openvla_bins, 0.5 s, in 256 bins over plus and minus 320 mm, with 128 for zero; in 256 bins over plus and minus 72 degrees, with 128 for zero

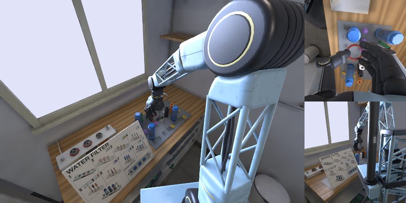R 20 107 819, -2 77 64, -73 -45 52, 31, tips 0 -26 176, 30 20 177, 0 28 179, -30 22 178. Base. Camera 1637, 0 -77 -64

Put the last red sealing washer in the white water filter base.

75 119 125 125 121 126 27 128 127 128 128 129 128 128 128 128 128 128 128 128 128 128
